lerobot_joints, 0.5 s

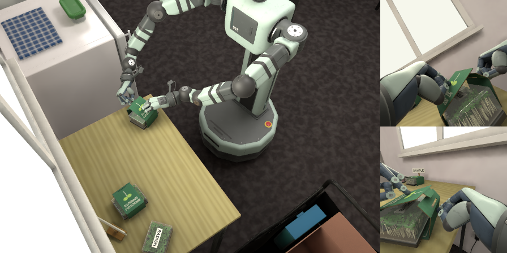R joints 87 27 20 52 -48 -4 -1, 668 -166 42, 14 81 -57, 97 -1 23, 0, tips 18 37 68, 15 39 104, 5 37 63, -9 34 55. L joints 85 6 49 75 -28 50 -57, 650 -89 84, 61 -47 -64, -72 0 -70, 0, tips 18 -37 67, 15 -39 104, 5 -37 62, -8 -34 55. Torso joints 681. Base. Camera 1060 657 1297, -35 -38 -86, -73 68 0
{"right_j1.pos": 86.6, "right_j2.pos": 26.6, "right_j3.pos": 20.3, "right_j4.pos": 52.2, "right_j5.pos": -48.3, "right_j6.pos": -4.0, "right_j7.pos": -0.8, "right_grip.pos": 0, "right_thumb_x.pos": 18.1, "right_thumb_y.pos": 36.7, "right_thumb_z.pos": 67.8, "right_index_x.pos": 14.7, "right_index_y.pos": 38.8, "right_index_z.pos": 104.1, "right_middle_x.pos": 4.9, "right_middle_y.pos": 36.5, "right_middle_z.pos": 62.7, "right_ring_x.pos": -8.6, "right_ring_y.pos": 33.9, "right_ring_z.pos": 55.2, "left_j1.pos": 84.5, "left_j2.pos": 5.6, "left_j3.pos": 49.5, "left_j4.pos": 74.6, "left_j5.pos": -27.9, "left_j6.pos": 49.5, "left_j7.pos": -57.4, "left_grip.pos": 0, "left_thumb_x.pos": 17.9, "left_thumb_y.pos": -37.0, "left_thumb_z.pos": 67.4, "left_index_x.pos": 14.9, "left_index_y.pos": -38.6, "left_index_z.pos": 104.1, "left_middle_x.pos": 5.0, "left_middle_y.pos": -36.6, "left_middle_z.pos": 62.5, "left_ring_x.pos": -8.4, "left_ring_y.pos": -33.7, "left_ring_z.pos": 55.4, "t1.pos": 681.2, "forward.pos": 0.0, "left.pos": 0.0, "turn_left.pos": 0.0}

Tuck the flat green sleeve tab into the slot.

{"right_j1.pos": 87.1, "right_j2.pos": 26.4, "right_j3.pos": 20.1, "right_j4.pos": 53.1, "right_j5.pos": -48.1, "right_j6.pos": -3.4, "right_j7.pos": -1.1, "right_grip.pos": 0, "right_thumb_x.pos": 18.1, "right_thumb_y.pos": 37.0, "right_thumb_z.pos": 67.8, "right_index_x.pos": 13.6, "right_index_y.pos": 41.1, "right_index_z.pos": 105.2, "right_middle_x.pos": 4.9, "right_middle_y.pos": 36.0, "right_middle_z.pos": 63.1, "right_ring_x.pos": -8.6, "right_ring_y.pos": 33.9, "right_ring_z.pos": 55.1, "left_j1.pos": 84.8, "left_j2.pos": 5.3, "left_j3.pos": 50.9, "left_j4.pos": 74.7, "left_j5.pos": -23.1, "left_j6.pos": 49.8, "left_j7.pos": -57.6, "left_grip.pos": 0, "left_thumb_x.pos": 18.0, "left_thumb_y.pos": -37.1, "left_thumb_z.pos": 67.3, "left_index_x.pos": 14.8, "left_index_y.pos": -39.2, "left_index_z.pos": 104.9, "left_middle_x.pos": 4.8, "left_middle_y.pos": -35.9, "left_middle_z.pos": 63.0, "left_ring_x.pos": -8.3, "left_ring_y.pos": -33.4, "left_ring_z.pos": 55.5, "t1.pos": 681.2, "forward.pos": 0.0, "left.pos": 0.1, "turn_left.pos": 0.0}
